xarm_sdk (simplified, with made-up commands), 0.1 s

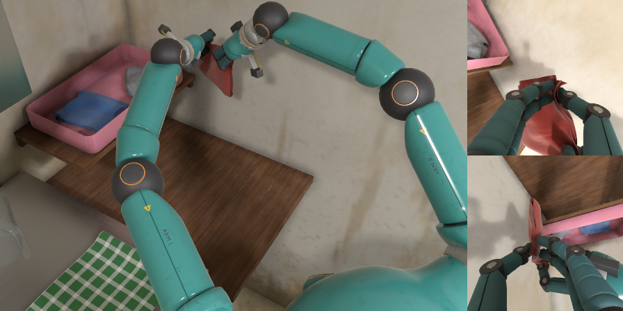R 707 17 1238, 65 21 -74, -31 95 0, 2, tips 0 -23 144, 12 -4 145, -12 -4 145. L 792 45 1231, 74 -52 -43, -7 -69 72, 0, tips 0 23 144, 12 6 144, -12 6 144. Base. Camera -229 335 1848, 68 -26 -68, -34 -94 2
right.set_servo_cartesian([707.4, 16.7, 1237.6, -179.9, 42.7, -162.0])
right.set_gripper_position(10)
right.move_thumb(0.0, -22.8, 144.2)
right.move_index(11.5, -4.3, 144.9)
right.move_middle(-11.5, -4.0, 144.8)
left.set_servo_cartesian([792.4, 45.0, 1231.2, 120.8, -33.0, 36.7])
left.set_gripper_position(0)
left.move_thumb(0.0, 22.9, 144.5)
left.move_index(11.5, 5.7, 144.2)
left.move_middle(-11.5, 6.0, 143.6)
base.move(0.0, 0.0, 0.0)

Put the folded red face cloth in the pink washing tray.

right.set_servo_cartesian([711.9, 15.0, 1234.5, -180.1, 42.4, -162.1])
right.set_gripper_position(0)
right.move_thumb(0.0, -20.5, 143.7)
right.move_index(11.5, -5.5, 144.4)
right.move_middle(-11.5, -5.2, 144.7)
left.set_servo_cartesian([797.0, 43.5, 1227.8, 121.0, -32.8, 36.5])
left.move_thumb(0.0, 13.0, 141.3)
left.move_index(11.5, 11.6, 141.1)
left.move_middle(-11.5, 10.7, 141.2)
base.move(40.2, -17.8, 4.2)
